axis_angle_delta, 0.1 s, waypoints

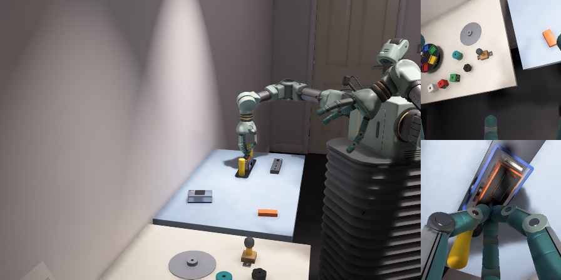R 438 -448 885, 0 3 -100, 87 -50 -2, 0, tips 0 -10 147, 6 4 146, -7 4 147. L 412 246 1177, 74 -23 -63, -31 -95 -2, 142, tips 0 82 147, 71 -41 147, -71 -41 147. Base. Camera 1034 1256 1483, -23 -93 -29, -97 24 -1

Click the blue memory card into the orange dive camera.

right position: 0.0 0.1 -0.7; rotation: -0.79 0.47 -0.39 0.5; thumb: 0.0 1.2 -0.6; index: -1.2 -1.1 -0.9; middle: 1.0 -0.9 -0.7
left position: -0.1 0.0 0.0; rotation: -0.11 -0.99 -0.08 0.1
base: 0.0 0.0 0.1
